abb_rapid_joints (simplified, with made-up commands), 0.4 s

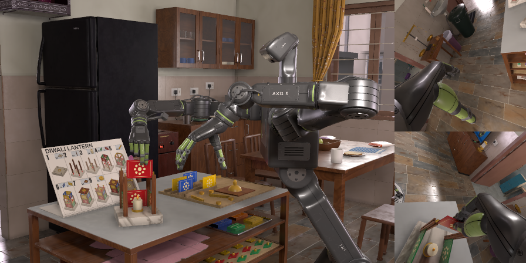R joints 90 25 -89 63 126 -74 -69, 547 -64 243, 1 4 -100, -20 98 4, 0, tips 15 38 125, 24 51 126, 7 53 125, -10 43 56, -22 42 51. L joints 57 120 -46 135 96 -55 26, 314 400 325, 1 0 -100, -100 0 -1, 96, tips 15 12 123, 21 -106 124, 4 -106 125, -13 -107 122, -28 -104 102. Torso joints 451. Base. Camera 285 1632 574, 3 -99 -12, -100 -4 1
T_ROB_R: MoveAbsJ [90.1,25.2,-89.0,62.8,125.7,-73.8,-69.1], v10, fine, tool0;
T_ROB_R: g_MoveTo 0.0;
T_ROB_R: Set_thumb [15.3,38.2,125.1];
T_ROB_R: Set_index [23.6,50.6,125.7];
T_ROB_R: Set_middle [6.8,52.9,124.8];
T_ROB_R: Set_ring [-9.9,42.7,55.5];
T_ROB_R: Set_little [-21.9,41.8,50.6];
T_ROB_L: MoveAbsJ [57.3,119.6,-46.3,134.9,95.6,-54.5,26.3], v10, fine, tool0;
T_ROB_L: g_MoveTo 96.0;
T_ROB_L: Set_thumb [15.0,12.0,123.1];
T_ROB_L: Set_index [21.1,-105.7,124.2];
T_ROB_L: Set_middle [4.0,-106.2,125.3];
T_ROB_L: Set_ring [-12.5,-106.9,121.5];
T_ROB_L: Set_little [-28.1,-104.4,102.2];
Set_torso [451.2];
Set_base [0.0,0.0,0.0];

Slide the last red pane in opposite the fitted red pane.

T_ROB_R: MoveAbsJ [87.5,25.1,-89.2,62.8,124.0,-72.0,-70.2], v80, fine, tool0;
T_ROB_R: Set_thumb [18.3,47.7,122.1];
T_ROB_R: Set_index [23.6,50.6,124.7];
T_ROB_R: Set_middle [5.8,48.4,122.8];
T_ROB_R: Set_ring [-9.9,42.7,57.0];
T_ROB_R: Set_little [-21.2,41.0,51.4];
Set_base [0.1,0.0,0.0];
